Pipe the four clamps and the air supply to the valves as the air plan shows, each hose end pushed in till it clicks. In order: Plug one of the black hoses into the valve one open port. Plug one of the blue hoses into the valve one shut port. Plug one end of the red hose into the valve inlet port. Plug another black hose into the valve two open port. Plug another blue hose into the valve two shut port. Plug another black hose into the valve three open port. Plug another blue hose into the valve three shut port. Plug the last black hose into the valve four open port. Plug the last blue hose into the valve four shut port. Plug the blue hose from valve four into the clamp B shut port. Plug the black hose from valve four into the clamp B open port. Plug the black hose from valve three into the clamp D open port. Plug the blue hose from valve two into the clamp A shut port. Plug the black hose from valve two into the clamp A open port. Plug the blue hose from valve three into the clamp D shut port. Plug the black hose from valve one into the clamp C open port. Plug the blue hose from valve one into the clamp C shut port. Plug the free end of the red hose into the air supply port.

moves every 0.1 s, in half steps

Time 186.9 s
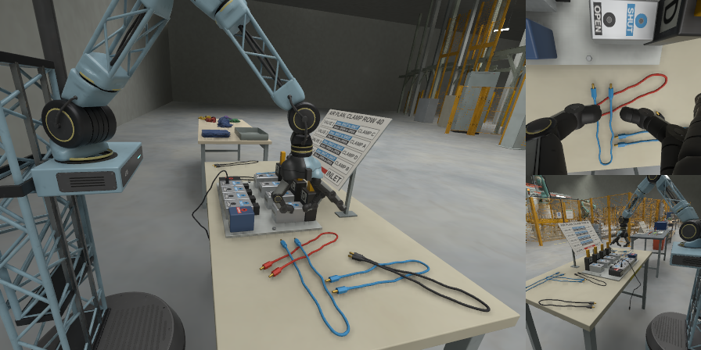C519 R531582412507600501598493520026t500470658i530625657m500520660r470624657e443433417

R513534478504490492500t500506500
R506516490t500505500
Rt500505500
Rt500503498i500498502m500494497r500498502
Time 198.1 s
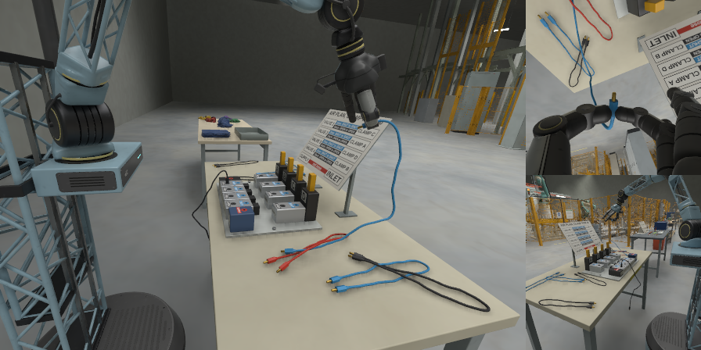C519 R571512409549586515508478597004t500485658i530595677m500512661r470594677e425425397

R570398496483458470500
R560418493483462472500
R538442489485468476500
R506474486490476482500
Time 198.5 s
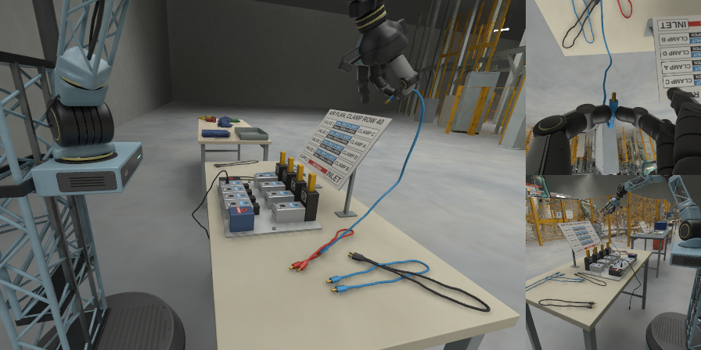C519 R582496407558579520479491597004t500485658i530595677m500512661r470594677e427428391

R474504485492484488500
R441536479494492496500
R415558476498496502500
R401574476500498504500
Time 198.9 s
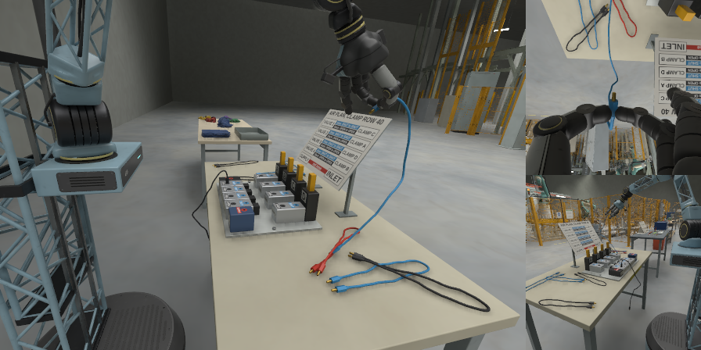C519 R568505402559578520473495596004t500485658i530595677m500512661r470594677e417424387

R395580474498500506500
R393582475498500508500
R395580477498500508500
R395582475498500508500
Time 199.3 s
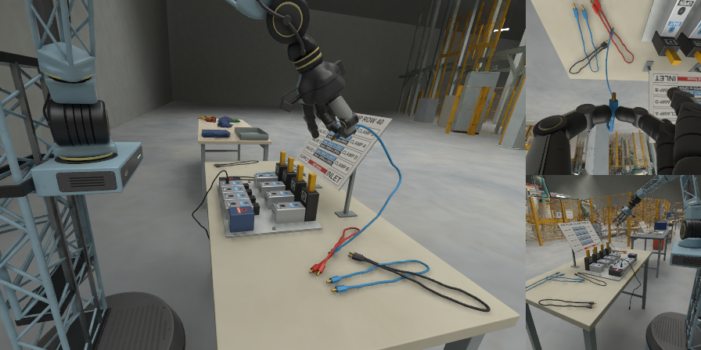C519 R548520398556581519474496596004t500485658i530595677m500512661r470594677e403419385

R397584474496502508500
R399584476496502508500
R401586478496502510500
R403590476494500510500
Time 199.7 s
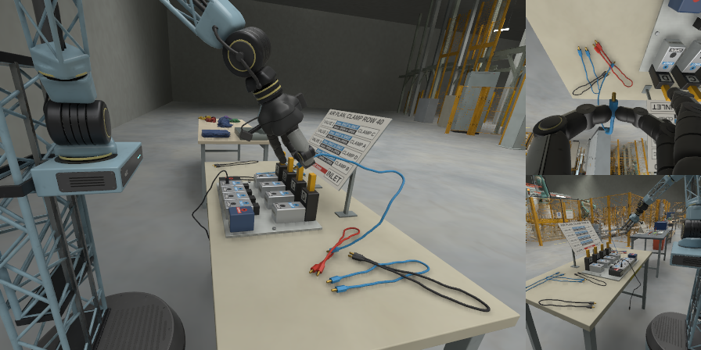C519 R523541392551584515476498597004t500485658i530595677m500512661r470594677e394417383

R405592478494500512500
R407594478494502512500
R410594480492502514500
R409596478492502516500
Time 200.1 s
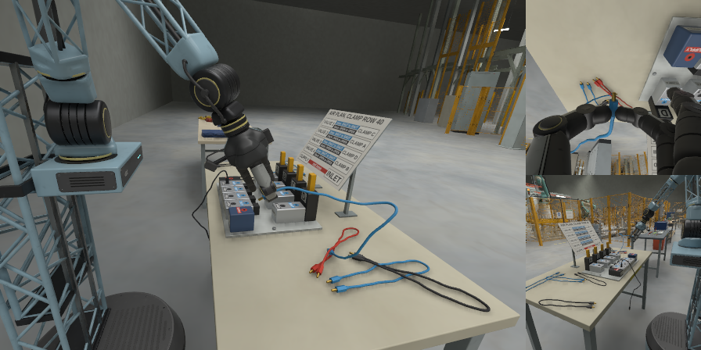C519 R503562387544589511476500597004t500485658i530595677m500512661r470594677e392417382

R410594480492502516500
R409592478492502516500
R410588480494500516500
R411582480494500518500
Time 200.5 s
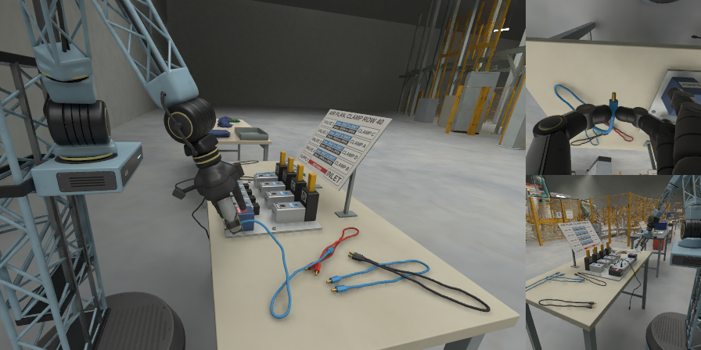C519 R484582382534594507477501597004t500485658i530595677m500512661r470594677e397419380

R411574478496500518500
R416564480496500516500
R415558478498500514500
R420552480500500510500
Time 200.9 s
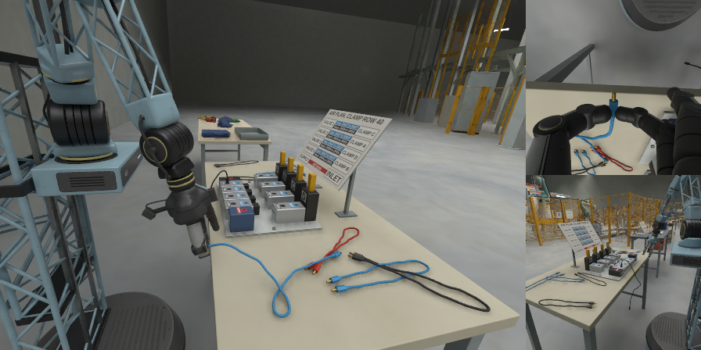C519 R465596378524597506476500597004t500485658i530595677m500512661r470594677e403423377

R424548482
R434546486
R446544487
R458542489
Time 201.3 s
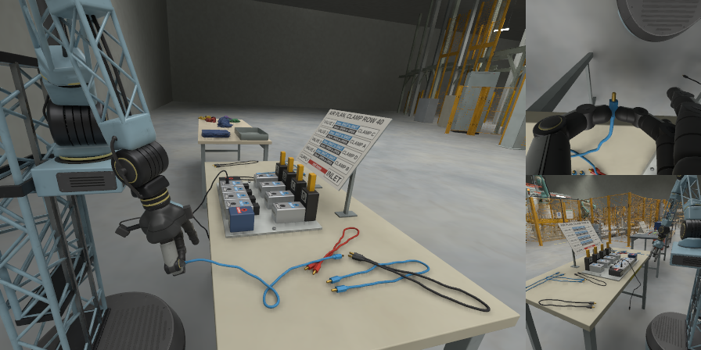C519 R452606374523597506476499597004t500485658i530595677m500512661r470594677e404427370

R466538491
R476532495
R484526498
R492518498
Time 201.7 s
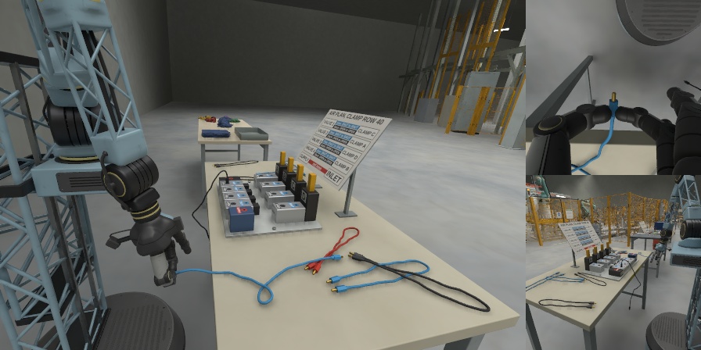C519 R447613373523597506476499597004t500485658i530595677m500512661r470594677e408432365

R494512498
hold
R498502500
hold
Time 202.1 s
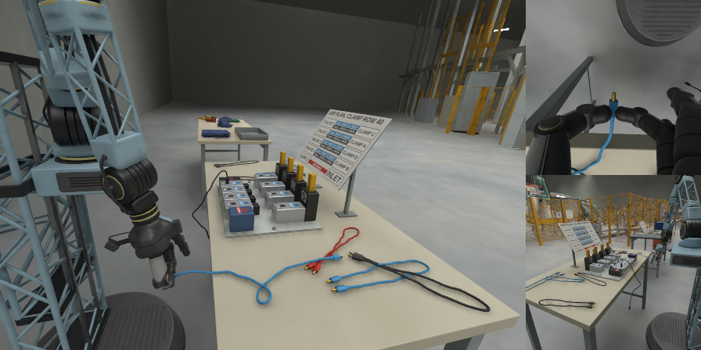C519 R446614373523597506477500597004t500485658i530595677m500512661r470594677e410433364

hold
hold
Rt500516490m500473483
Rt500513495i500503498m500474486r500504498
Rt500492514i500513493m500500511r500513493
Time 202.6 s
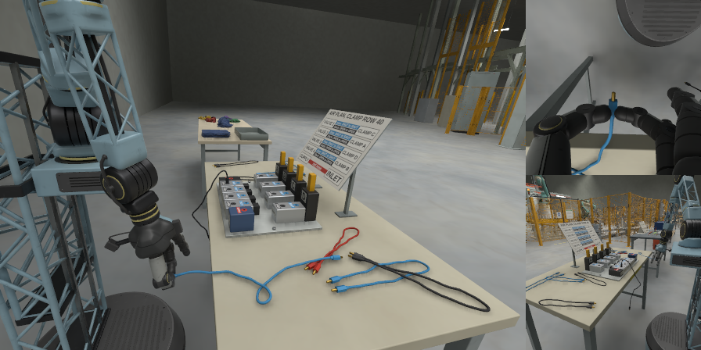C519 R446614373523597506477500597003t500484660i530596676m500511662r470596676e410433364

Rt500454523i500521488m500545522r500520488
Rt500434517i500521487m500571516r500521487
Rt500435504i500516489m500559507r500516489
Ri500511491m500535496r500511491
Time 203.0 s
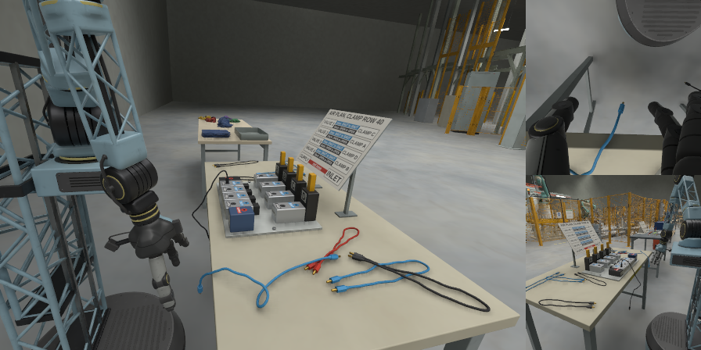C519 R446614373523597506477500597121t500428682i530619662m500571683r470620662e410433364

Rm500519495
Rt500492496i500503497r500505496
Rt500496498
Rr500503497
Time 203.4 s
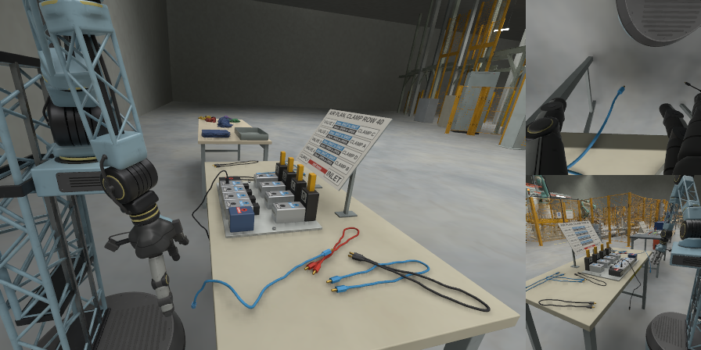C519 R446614373523597506477500597152t500408676i530624657m500590678r470624657e410433364

hold
hold
hold
hold
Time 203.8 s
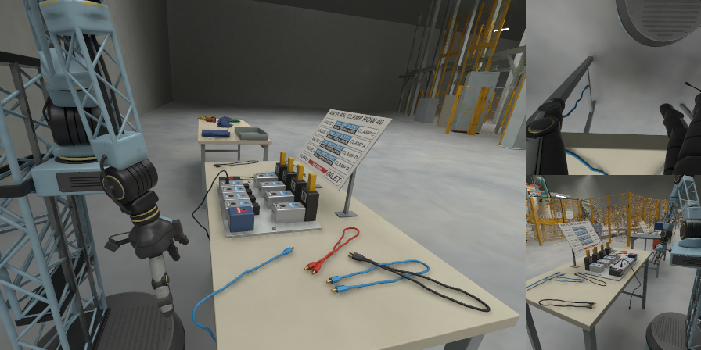C519 R446614373523597506477500597152t500407676i530625657m500590678r470625657e410433364

hold
hold
hold
hold
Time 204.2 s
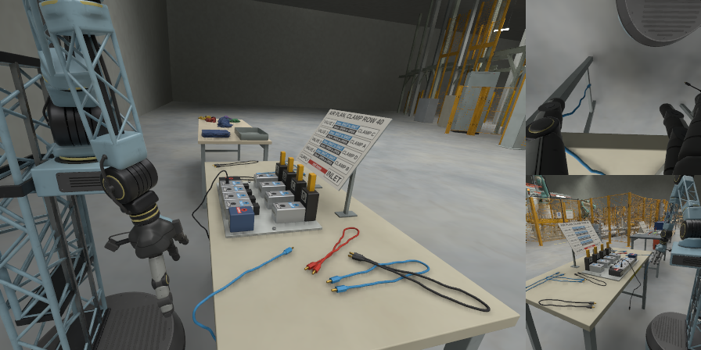C519 R446614373523597506477500597152t500407675i530625657m500590678r470625657e410433364

hold
hold
hold
hold
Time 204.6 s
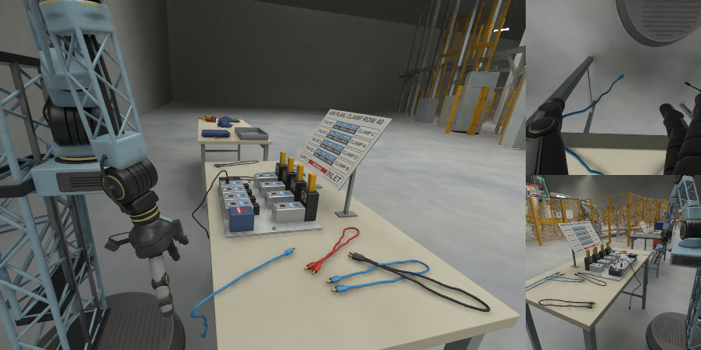C519 R446614373523597506477500597152t500407675i530625657m500590678r470625657e410433364

hold
hold
hold
hold
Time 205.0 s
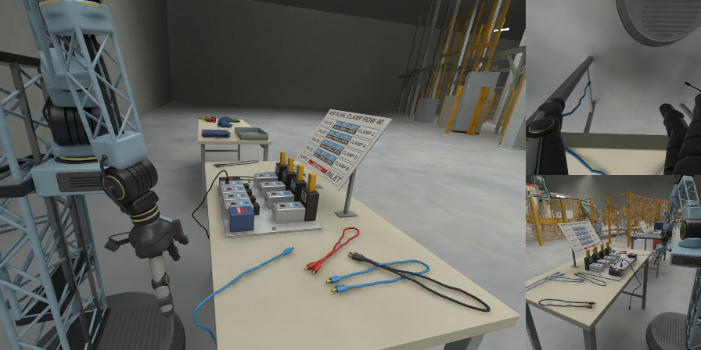C519 R446614373523597506477500597152t500407675i530625657m500590678r470625657e410433364

hold
hold
hold
hold
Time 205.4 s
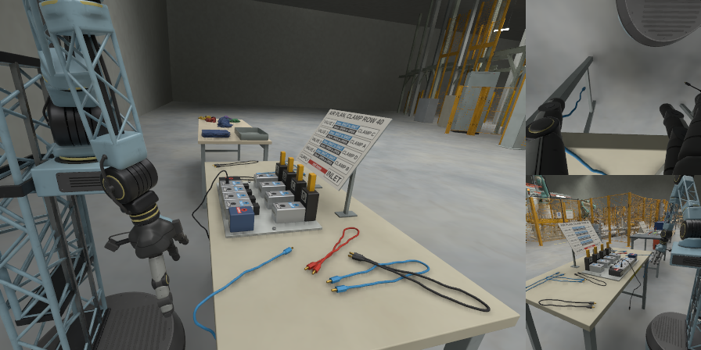C519 R446614373523597506477500597152t500407675i530625657m500590678r470625657e410433364

hold
hold
hold
hold
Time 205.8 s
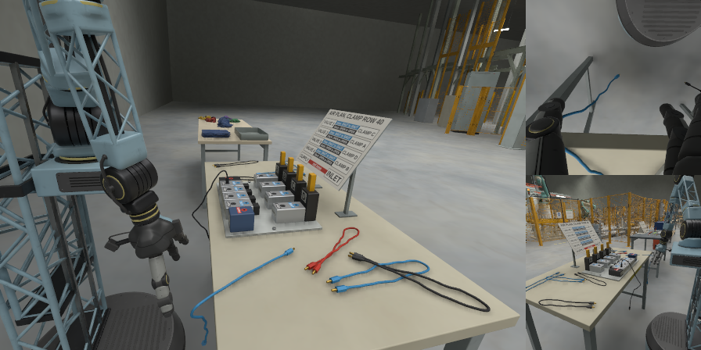C519 R446614373523597506477500597152t500407675i530625657m500590678r470625657e410433364

hold
hold
hold
hold
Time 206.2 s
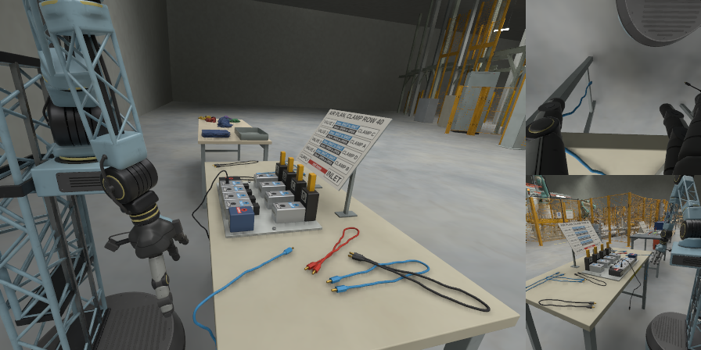C519 R446614373523597506477500597152t500407675i530625657m500590678r470625657e410433364

hold
hold
hold
hold
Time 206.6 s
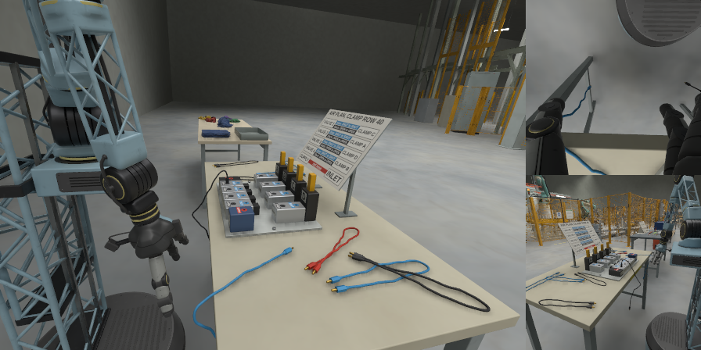C519 R446614373523597506477500597152t500407675i530625657m500590678r470625657e410433364

hold
hold
hold
hold
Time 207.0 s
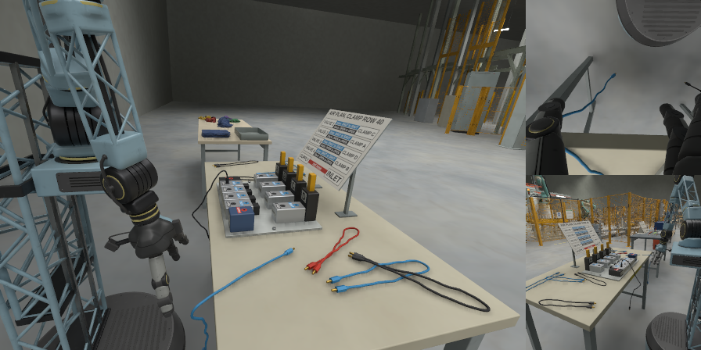C519 R446614373523597506477500597152t500407675i530625657m500590678r470625657e410433364

hold
hold
hold
hold
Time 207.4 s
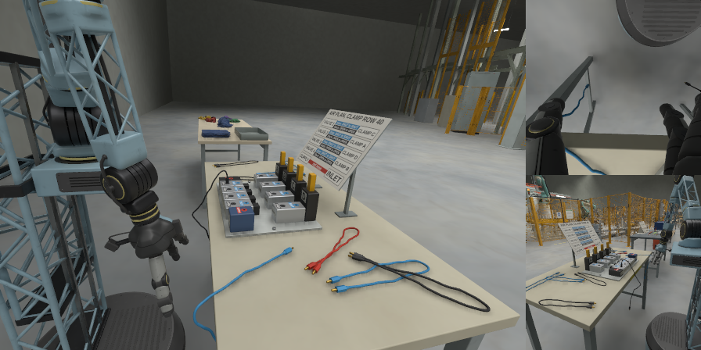C519 R446614373523597506477500597152t500407675i530625657m500590678r470625657e410433364

hold
hold
hold
hold
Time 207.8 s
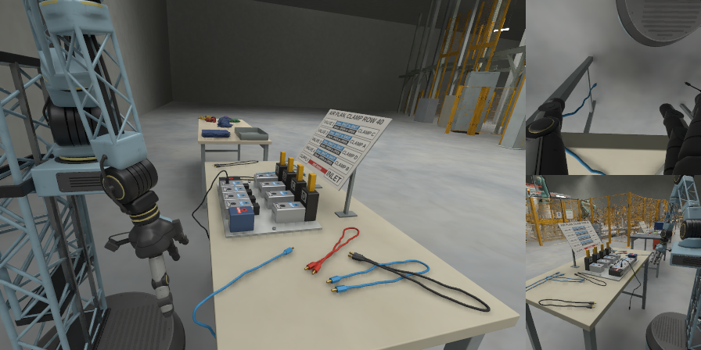C519 R446614373523597506477500597152t500407675i530625657m500590678r470625657e410433364

hold
hold
hold
hold
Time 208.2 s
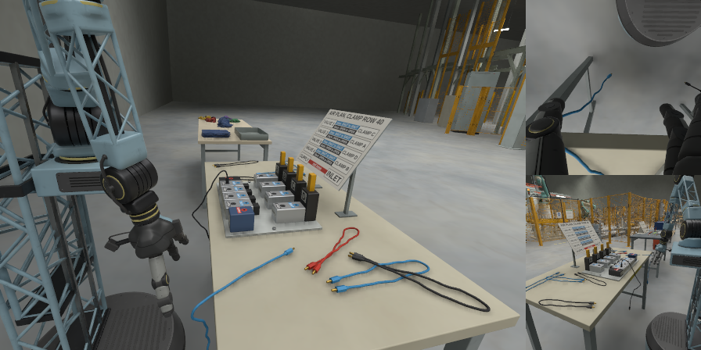C519 R446614373523597506477500597152t500407675i530625657m500590678r470625657e410433364

hold
hold
hold
hold
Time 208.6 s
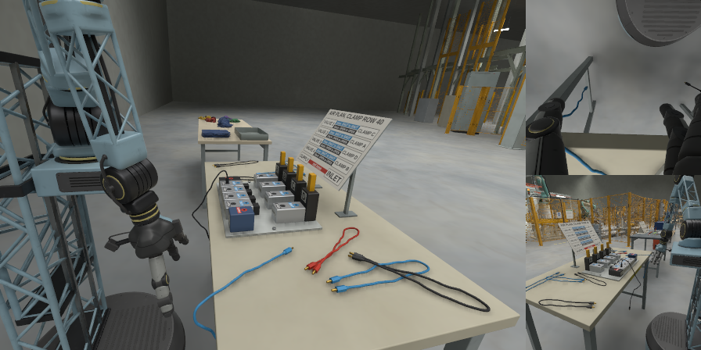C519 R446614373523597506477500597152t500407675i530625657m500590678r470625657e410433364

hold
hold
hold
hold
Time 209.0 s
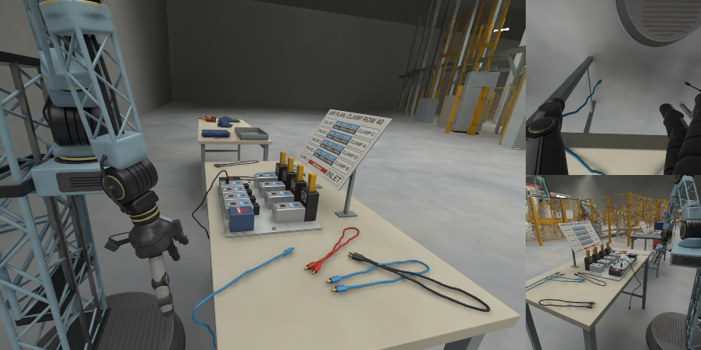C519 R446614373523597506477500597152t500407675i530625657m500590678r470625657e410433364

hold
hold
hold
hold
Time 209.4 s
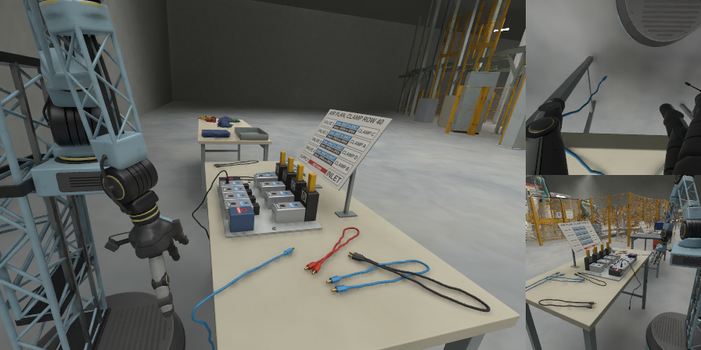C519 R446614373523597506477500597152t500407675i530625657m500590678r470625657e410433364

hold
hold
hold
hold
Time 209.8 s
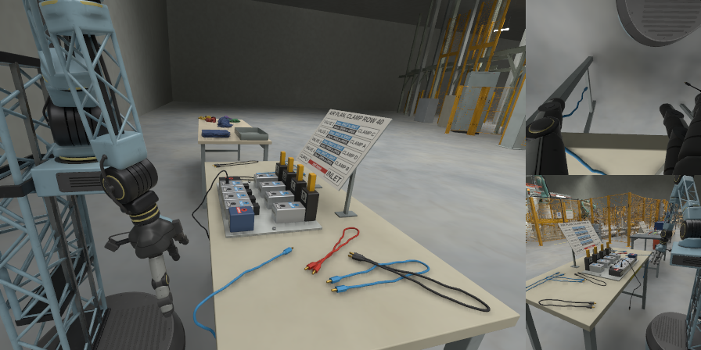C519 R446614373523597506477500597152t500407675i530625657m500590678r470625657e410433364

hold
hold
hold
hold
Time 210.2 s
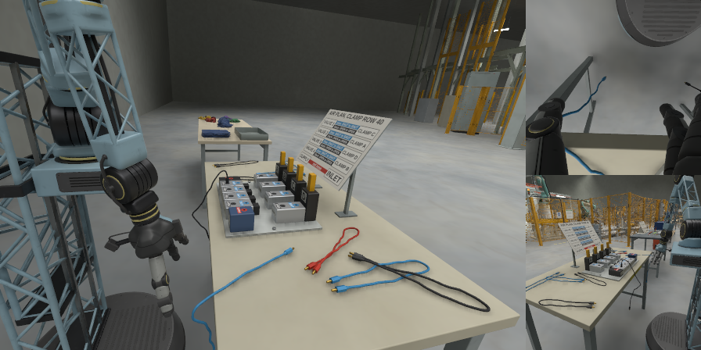C519 R446614373523597506477500597152t500407675i530625657m500590678r470625657e410433364

hold
hold
hold
hold
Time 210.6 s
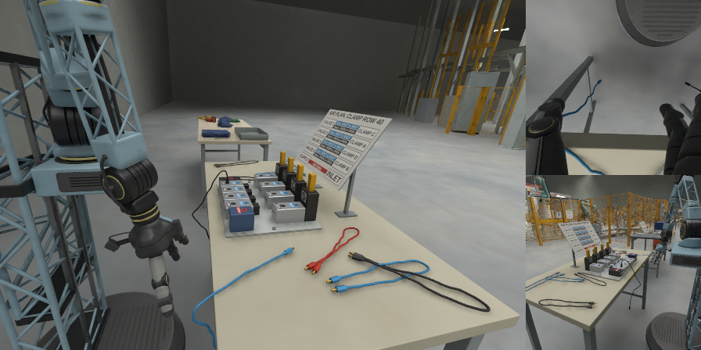C519 R446614373523597506477500597152t500407675i530625657m500590678r470625657e410433364

hold
hold
hold
hold
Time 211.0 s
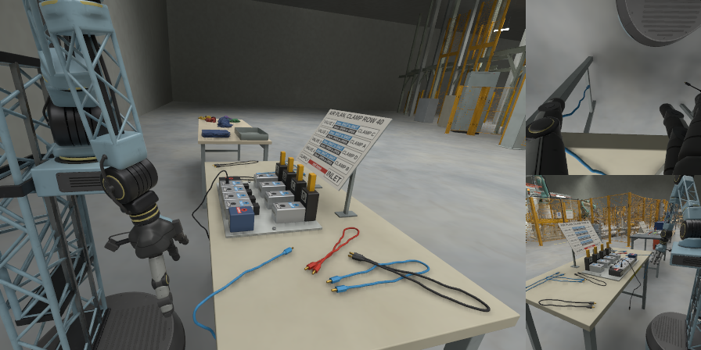C519 R446614373523597506477500597152t500407675i530625657m500590678r470625657e410433364

hold
hold
hold
hold
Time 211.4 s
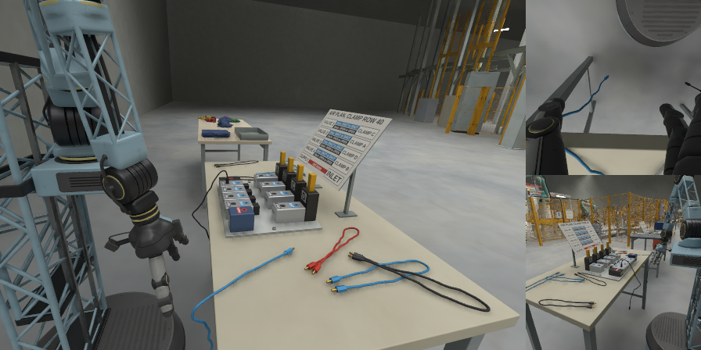C519 R446614373523597506477500597152t500407675i530625657m500590678r470625657e410433364

hold
hold
hold
hold
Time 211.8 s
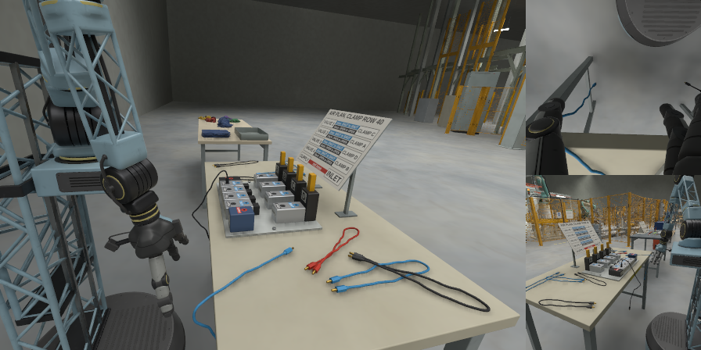C519 R446614373523597506477500597152t500407675i530625657m500590678r470625657e410433364

hold
hold
hold
hold
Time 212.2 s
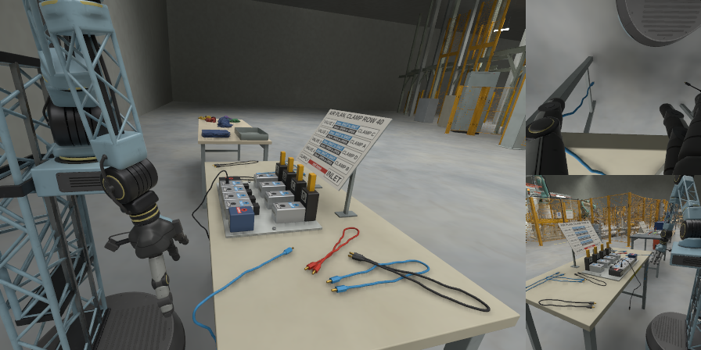C519 R446614373523597506477500597152t500407675i530625657m500590678r470625657e410433364

hold
hold
hold
hold
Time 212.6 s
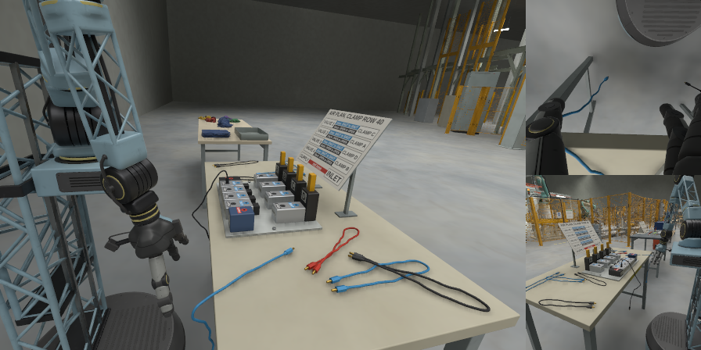C519 R446614373523597506477500597152t500407675i530625657m500590678r470625657e410433364

hold
hold
hold
hold
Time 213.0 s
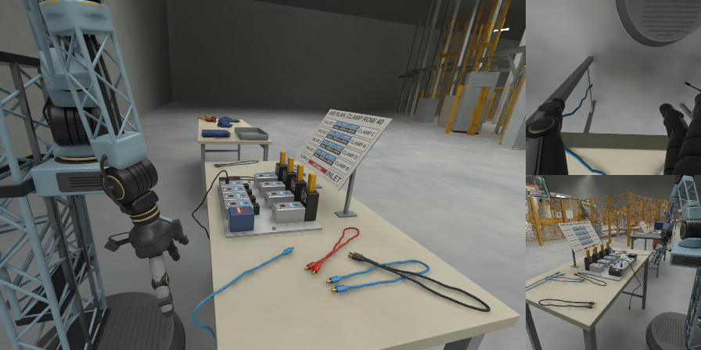C519 R446614373523597506477500597152t500407675i530625657m500590678r470625657e410433364

hold
hold
hold
hold
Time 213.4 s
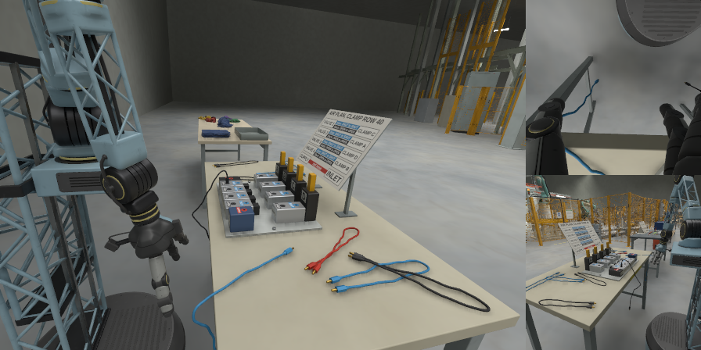C519 R446614373523597506477500597152t500407675i530625657m500590678r470625657e410433364

hold
hold
hold
hold
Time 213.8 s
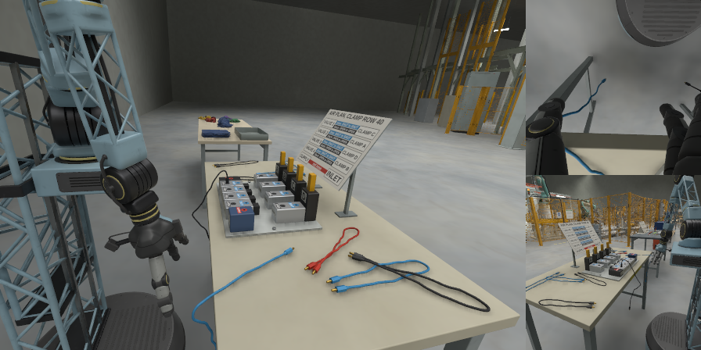C519 R446614373523597506477500597152t500407675i530625657m500590678r470625657e410433364

hold
hold
hold
hold
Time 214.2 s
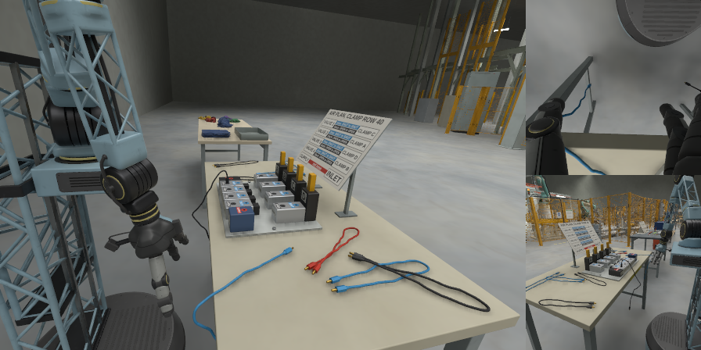C519 R446614373523597506477500597152t500407675i530625657m500590678r470625657e410433364

hold
hold
hold
hold
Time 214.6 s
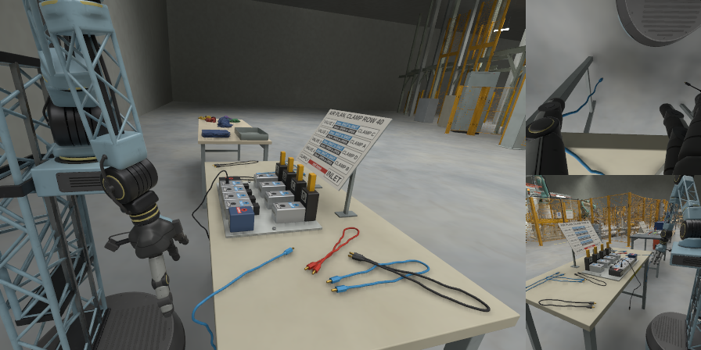C519 R446614373523597506477500597152t500407675i530625657m500590678r470625657e410433364

hold
hold
hold
hold
